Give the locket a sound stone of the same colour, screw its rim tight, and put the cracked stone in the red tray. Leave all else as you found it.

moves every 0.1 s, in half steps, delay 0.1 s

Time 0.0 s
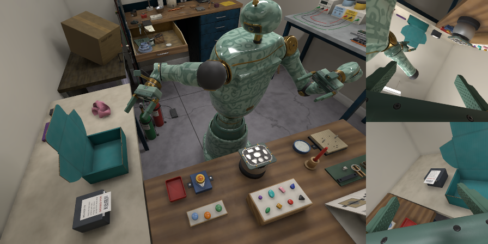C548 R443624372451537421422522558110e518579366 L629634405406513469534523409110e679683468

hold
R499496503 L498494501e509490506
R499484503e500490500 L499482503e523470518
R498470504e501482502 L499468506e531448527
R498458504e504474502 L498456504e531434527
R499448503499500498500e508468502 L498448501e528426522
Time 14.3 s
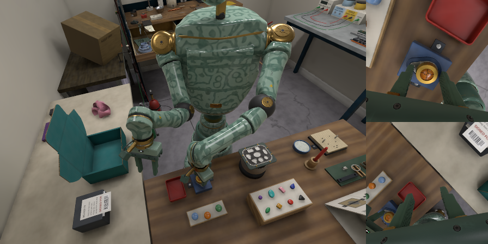C548 R456649322492594467403500525050e492641390 L506686330500600500452500588049e566618368

L501498502498596501500
L499498503498604501500
L500498500498606501500
L500500500501608502500
L499500503501608502500
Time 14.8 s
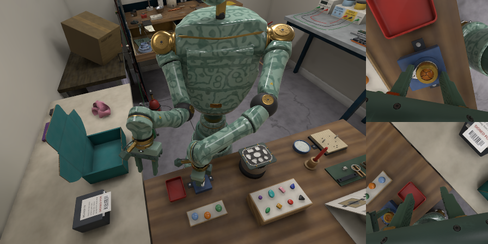C548 R456649322492594467403500525050e492641390 L506686330500600500538500593049e566615367

L499498503498606501500
L501498502498606501500
L500498500498608501500
L500498500499608503500
L501500502501606502500
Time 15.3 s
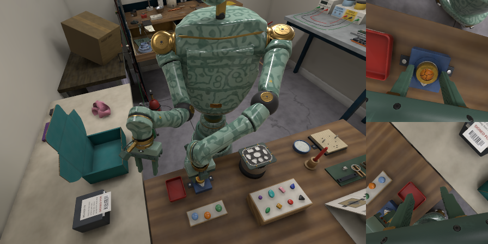C548 R456649322492594467403500525050e492641390 L505686330500600500598500520049e566612366

L501500502500606500500
L498498501498608501500
L500498500499608503500
L501500502499606503500
L502500499499606503500
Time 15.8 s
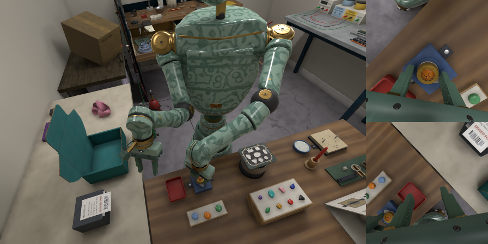C548 R456649322492594467403500525050e492641390 L505686330500600500572500430049e565609365

L500498500498606501500
L498498501498608501500
L499500503499608503500
L501500502501606502500
L502498499500606500500
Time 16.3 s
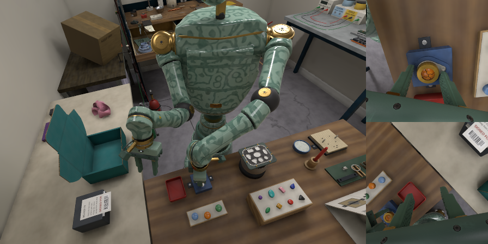C548 R456649322492594467403500525050e492641390 L506686330500600500483500401049e565607365

L500498500498604501500
L499498503499590503500
L501500502501570502500
L501500502500540500500
hold
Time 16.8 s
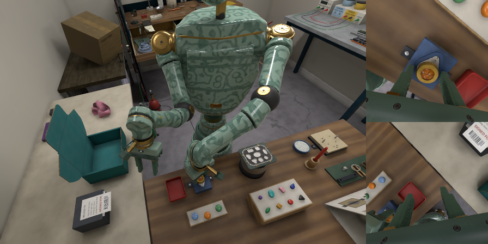C548 R456649322492594467403500525050e492641390 L506686330500600500418500442049e564606365

L500498500500502500500
L500498500
hold
L498498501500498500479
hold
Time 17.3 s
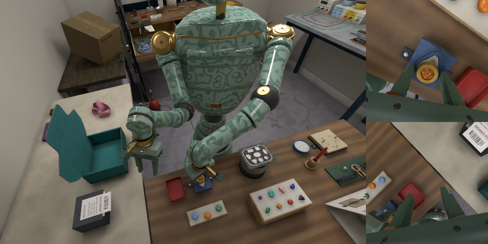C548 R456649322492594467403500525050e492641390 L506686330500600500417500444049e564606365

L500500500500494500500
L500500500500474500500
L500500500500448500500
L500500500499422498500e504510500
L500500500501404497500
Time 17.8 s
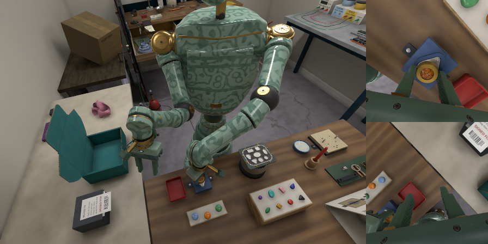C548 R456649322492594467403500525050e492641390 L505686330500600500434500425040e564606365

L501500502502396499500
L501500502500394500500
L501500502501392497500
L501500502501392497500
L501500502502392499500
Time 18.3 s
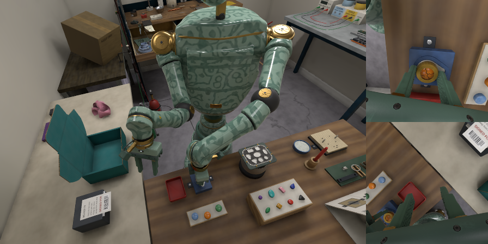C548 R456649322492594467403500525050e492641390 L505686330500600500523500403040e565608365

L501500502502394499500
L501500502502394499500
L501500502502392499500
L499500503502392499500
L499500503502392499500e500516504
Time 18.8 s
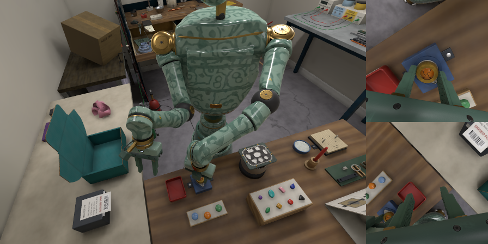C548 R456649322492594467403500525050e492641390 L506686330500600499597500474040e566610365

L499500503502392499500
L499500503502392499500
L499500503502394499500
L498500504502394499500
L497500502502394499500
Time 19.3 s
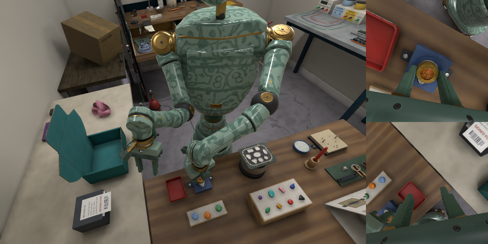C548 R456649322492594467403500525050e492641390 L506686330501600499576500565040e566613366

L497500502503392501500
L497500502501392502500
L498498501500394500500
L498498501502394499500
L497498499502396499500
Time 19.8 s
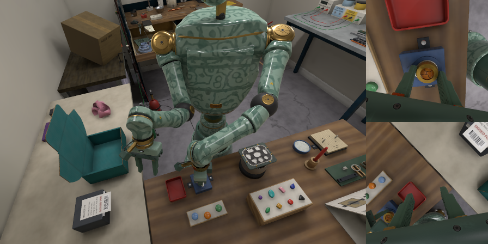C548 R456649322492594467403500525050e492641390 L506686330501600500498500600040e566615367

L497500499500410500500
L497500499498430501500
L497500499499458503500
L497500499501484502510
L497500499501500502509
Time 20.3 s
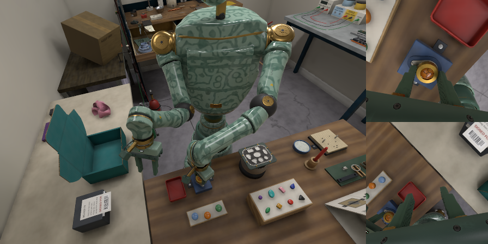C548 R456649322492594467403500525050e492641390 L506686330500600500440500580042e566617368

L497500499500508500500
L500498500498528501500
L501498502498552501500
L503498501501578502500
L500498500501598502500
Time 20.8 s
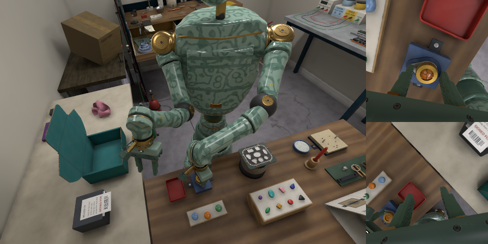C548 R456649322492594467403500525050e492641390 L506686330500600500471500596049e566616367

L498498501498606501500
L498498501498606501500
L501498502498606501500e502498499
L501500502499608503500
L501500502499608503500
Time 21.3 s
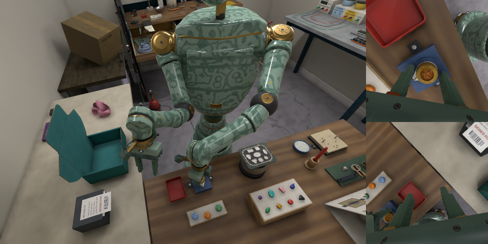C548 R456649322492594467403500525050e492641390 L505686330500600500555500584049e566614367

L500500500498606501500
L500498500498606501500
L498498501498608501500
L501498502498608501500
L501498502500606500500
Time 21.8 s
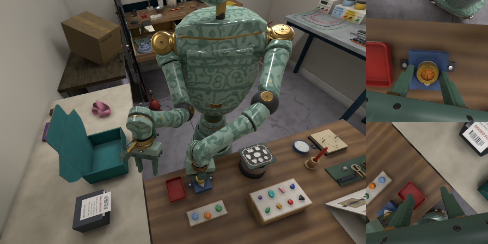C548 R456649322492594467403500525050e492641390 L505686330500600500600500501049e566611366

L500500500501606502500
L498500501499608503500
L500498500499608503500
L503498501498606501500
L501500502498606501500
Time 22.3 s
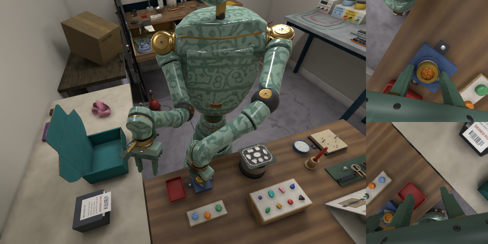C548 R456649322492594467403500525050e492641390 L505686330500600500557500418049e565609365

L501500502499606503500
L498498501501608502500
L500498500500608500500
L498498501498606501500
L501500502499604503500
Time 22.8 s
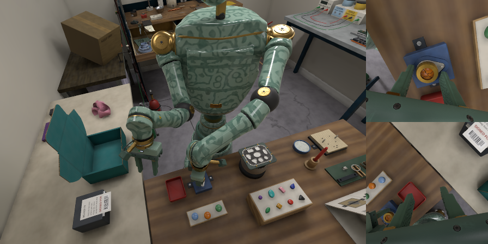C548 R456649322492594467403500525050e492641390 L505686330500600500456500410049e564606365

L501500502501590502500
L500498500500570500500
L500498500498540501500
hold
hold
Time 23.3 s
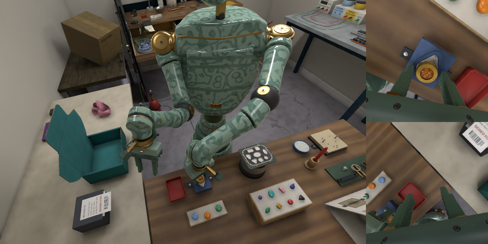C548 R456649322492594467403500525050e492641390 L506686330500600500417500445049e564605365

hold
L499500503502498499479
L499500503502494499500
L498500501500474500500
L500500500500448500500
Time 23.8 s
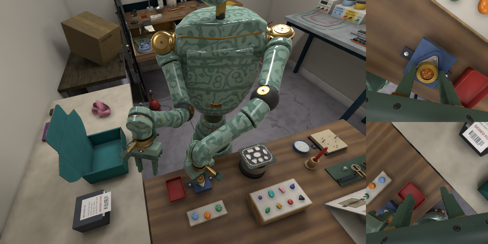C548 R456649322492594467403500525050e492641390 L506686330500600500419500441040e564606365

L500500500500422500500
L500500500501404497500e504512502
L500500500501394497500
L501500502501392497500
L501500502500394500500
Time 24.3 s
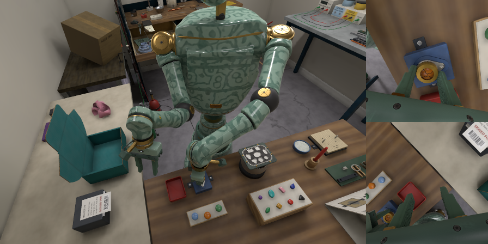C548 R456649322492594467403500525050e492641390 L505686330500600500485500401040e565607365

L501500502502394499500
L501500502502392499500
L501500502501392497500
L499500503502392499500
L499500503502392499500
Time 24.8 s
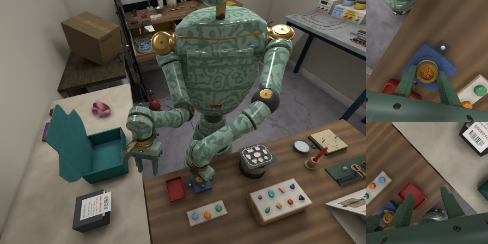C548 R456649322492594467403500525050e492641390 L505686330500600499573499432040e566609365

L499500503502394499500
L499500503502394499500
L499500503502394499500
L499500503503392501500
L499500503503392501500
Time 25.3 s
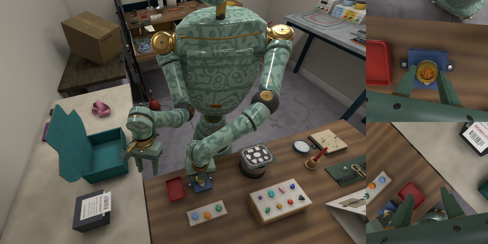C548 R456649322492594467403500525050e492641390 L506686330501600499598500522040e566611365

L498500501502392499500e500516507
L497500502502394499500
L497500502502394499500
L497500502500394500500
L498500501500392500500
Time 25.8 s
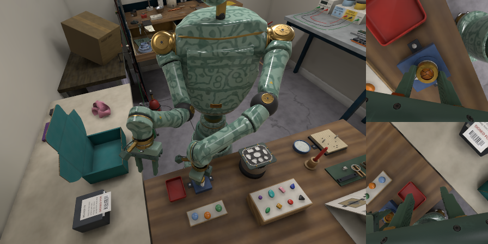C548 R456649322492594467403500525050e492641390 L506686330501600500527500596040e566614367

L498500501500392500500
L497500499502396499500
L497500499503410501500
L497500499501430502500
L497500499499460503500
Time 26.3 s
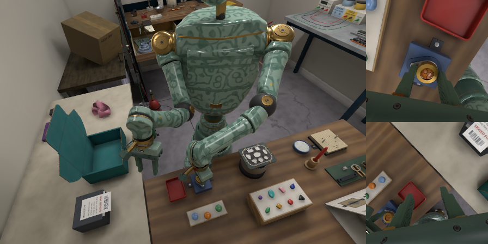C548 R456649322492594467403500525050e492641390 L506686330501600500446500584040e566616368

L497500499498484501510
L497500499500498500509
L497500499501508502500
L500498500501530502500
L503498501498552501500
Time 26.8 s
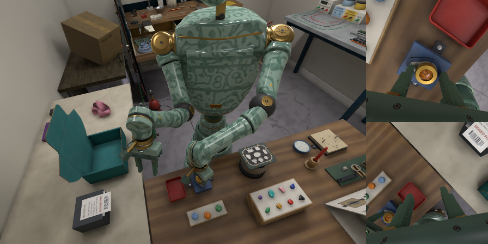C548 R456649322492594467403500525050e492641390 L505686330500600500443500582049e566617368

L501498502498578501500
L498500501498598501500
L498498501501606502500
L500498500501606502500
L501498502498606501500
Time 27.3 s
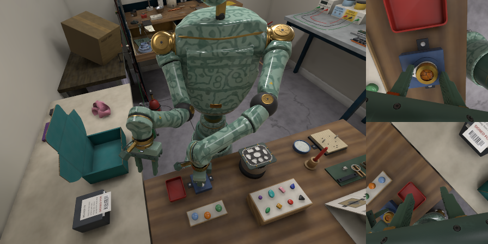C548 R456649322492594467403500525050e492641390 L505686330500600500519500598049e566614367

L501500502498608501500
L500498500498608501500
L498498501499606503500
L501500502499606503500
L501500502498608501500
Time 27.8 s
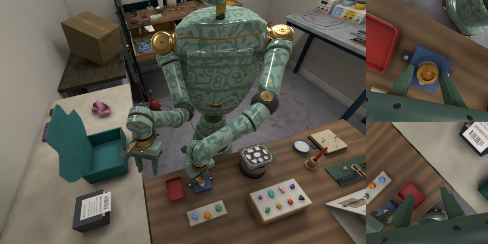C548 R456649322492594467403500525050e492641390 L505686330500600500592500540049e566611366

L500498500498608501500
L498498501500606500500e495496503
L501498502500606500500
L501500502499608503500
L502500499499608503500
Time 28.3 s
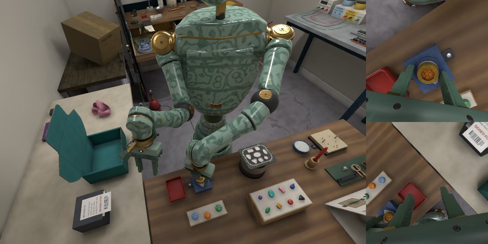C548 R456649322492594467403500525050e492641390 L505686330501600500584500446049e565610365

L500498500499606503500
L499498503498606501500
L501500502498606501500
L500500500500608500500
L500498500501608502500
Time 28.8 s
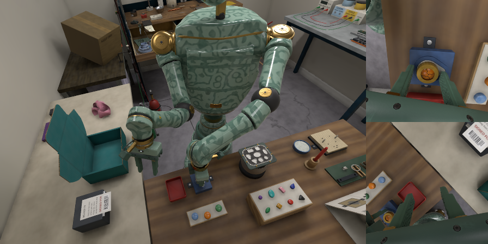C548 R456649322492594467403500525050e492641390 L506686330500600500503500400049e565607365

L498498501499606503500
L501500502499604503500
L501500502500590500500
L501498502500570500500
L498498501500540500500
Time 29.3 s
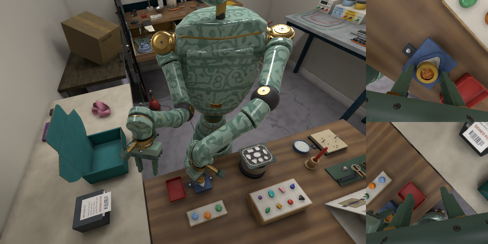C548 R456649322492594467403500525050e492641390 L505686330500600500424500435049e564606365

hold
hold
hold
L503500501500498500479
L503500501500494500500
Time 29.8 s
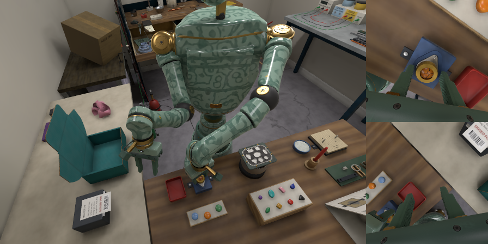C548 R456649322492594467403500525050e492641390 L506686330500600500417501444040e564605365

L502500499500474500500
L502500499500448500500
L502500499500422500500
L503500501499404498500
L503500501501394497500e504512502
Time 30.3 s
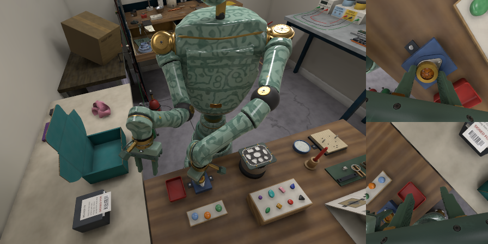C548 R456649322492594467403500525050e492641390 L505686330500600500456500410040e565606365

L503500501501392497500
L501500502502392499500
L501500502502394499500
L501500502501394497500
L501500502501392497500
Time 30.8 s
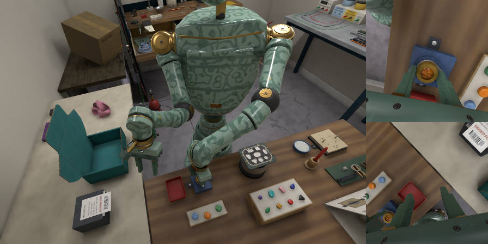C548 R456649322492594467403500525050e492641390 L506686330500600500541500409040e565608365

L501500502502392499500
L501500502502392499500
L501500502502394499500
L501500502502394499500
L501500502502392499500
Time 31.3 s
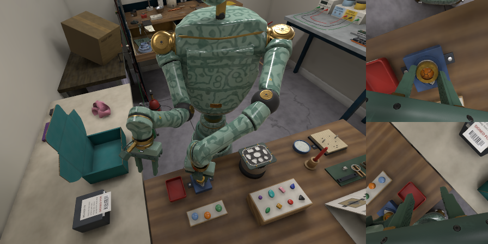C548 R456649322492594467403500525050e492641390 L506686330500600500599500483040e566610365

L499500503502392499500
L499500503502394499500
L499500503502394499500e500516504
L499498503502392499500
L498500501502392499500
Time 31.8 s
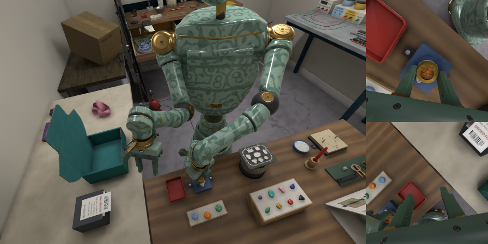C548 R456649322492594467403500525050e492641390 L506686330500600500569500572040e566612366

L498500501502394499500
L498500501502394499500
L498500501502392499500
L498500501502396499500
L498500501500410500500
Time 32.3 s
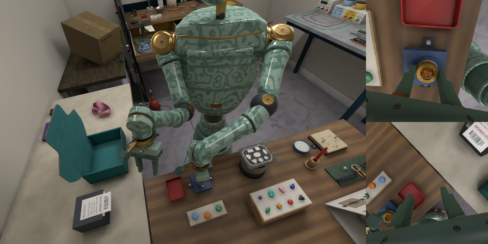C548 R456649322492594467403500525050e492641390 L506686330500600500479500598040e566615367

L499498498500430500500
L499492498500460500500
L500484500
L500478500
L500478500
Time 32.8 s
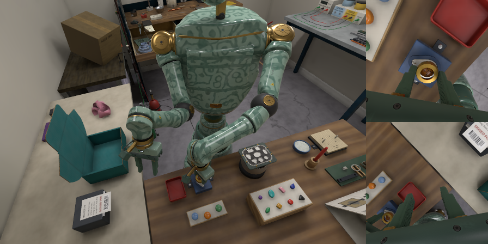C548 R456649322492594467403500525050e492641390 L506684330500600500441500580040e567616367

hold
L501494502
hold
hold
L507486500497502499500
